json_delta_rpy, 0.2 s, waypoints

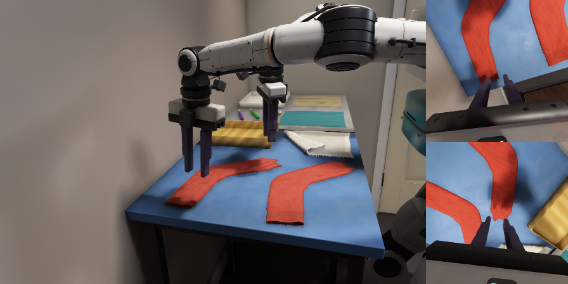R 503 11 111, 3 -9 -100, 42 -90 10, 36. L 648 253 101, 9 -2 -100, -97 24 -9, 36. Base. Camera 379 882 416, 31 -89 -34, -95 -31 -7

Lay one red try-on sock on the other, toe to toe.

{"right": {"position": {"x": 10.4, "y": 16.0, "z": -36.7}, "rotation": {"roll": 0.0, "pitch": -0.4, "yaw": 2.4}}, "left": {"position": {"x": 13.2, "y": -1.4, "z": -29.3}, "rotation": {"roll": -0.6, "pitch": -0.7, "yaw": 7.0}}}
